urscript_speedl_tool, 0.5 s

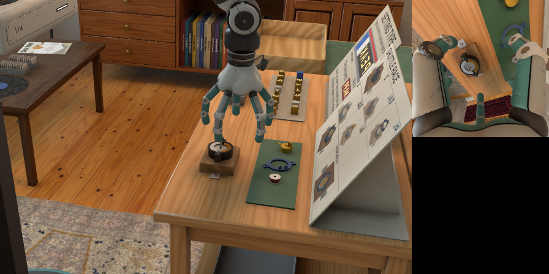R 87 554 1127, 0 100 0, 0 0 -100, 133, tips 0 -75 147, 71 -23 147, 44 60 147, -44 61 147, -71 -23 147. Camera 661, 1 46 89, 100 -3 0

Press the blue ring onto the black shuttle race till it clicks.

speedl(in_tool([0.165, 0.014, 0.057, 0.01, -0.01, -0.33]), a=5)
rq_move(96)
set_thumb([0.000, 0.022, 0.000])
set_index([-0.034, 0.009, 0.000])
set_middle([-0.021, -0.027, 0.000])
set_ring([0.021, -0.027, 0.000])
set_little([0.033, 0.011, 0.000])
